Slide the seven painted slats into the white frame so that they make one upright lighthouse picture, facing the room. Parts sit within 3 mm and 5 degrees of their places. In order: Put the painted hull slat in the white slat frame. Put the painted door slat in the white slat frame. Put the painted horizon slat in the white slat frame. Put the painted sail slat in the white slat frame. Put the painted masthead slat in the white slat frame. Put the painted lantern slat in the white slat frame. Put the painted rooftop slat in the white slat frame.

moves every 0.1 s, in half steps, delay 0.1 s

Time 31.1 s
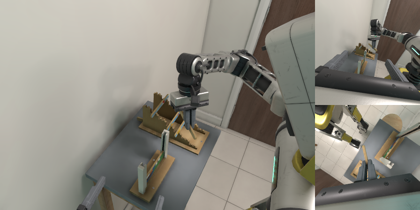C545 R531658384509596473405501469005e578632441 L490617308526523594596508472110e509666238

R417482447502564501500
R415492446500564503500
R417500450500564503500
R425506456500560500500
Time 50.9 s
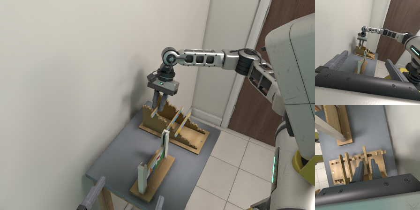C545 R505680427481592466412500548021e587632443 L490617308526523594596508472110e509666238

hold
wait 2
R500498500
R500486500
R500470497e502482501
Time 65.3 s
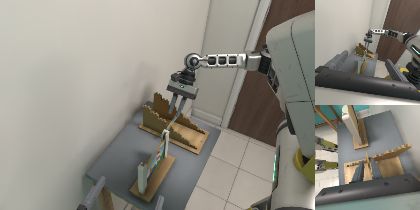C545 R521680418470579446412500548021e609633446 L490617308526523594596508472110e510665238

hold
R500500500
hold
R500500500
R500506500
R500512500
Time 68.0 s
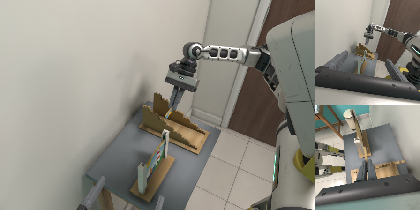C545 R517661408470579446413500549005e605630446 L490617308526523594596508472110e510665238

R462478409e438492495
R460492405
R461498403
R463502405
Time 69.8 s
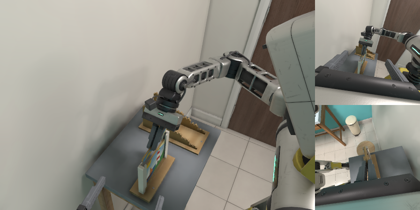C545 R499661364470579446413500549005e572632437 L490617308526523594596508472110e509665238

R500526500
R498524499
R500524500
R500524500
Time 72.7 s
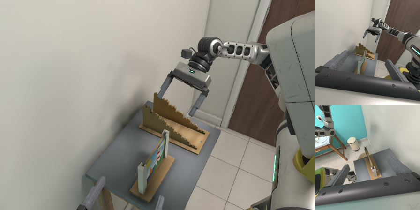C545 R517637388449558437422500563110e609628446 L490617308526523594596508472110e509665238

R502498501
hold
hold
hold
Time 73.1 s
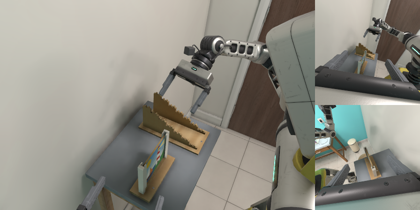C545 R518636389448557436422500563110e611627446 L490617308526523594596508472110e509665238

hold
hold
hold
hold
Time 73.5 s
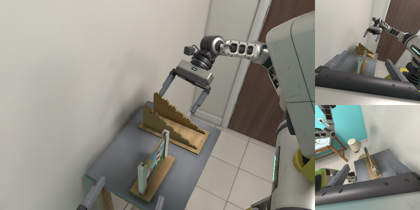C545 R518636389448557436422500563110e611627446 L490617308526523594596508472110e509665238

hold
hold
hold
hold
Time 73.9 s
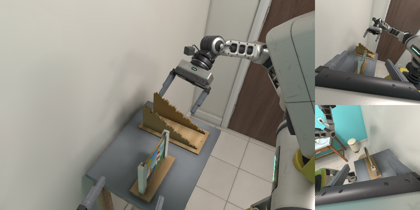C545 R518636389448557436422500563110e611627446 L490617308526523594596508472110e509665238

done
